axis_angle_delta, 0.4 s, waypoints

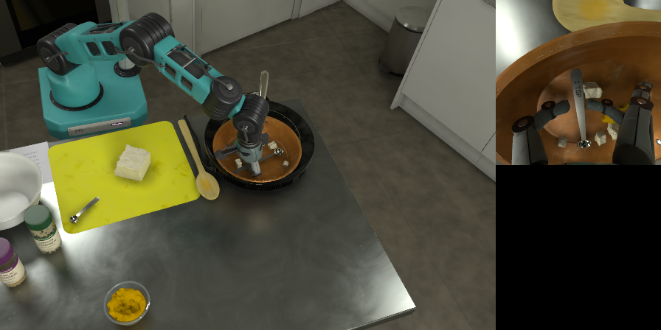R 489 407 973, -9 9 -99, -98 -17 7, 20, tips 0 -18 107, 19 80 113, 0 17 109, -19 86 109. Camera 1238 61 2001, -57 26 -78, 32 94 9

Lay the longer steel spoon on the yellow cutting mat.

position: 0.0 0.0 -0.9; gripper: 2.0; thumb: 0.0 0.0 0.0; index: 0.0 0.3 -0.3; middle: 0.0 0.0 0.0; ring: 0.0 0.0 0.1
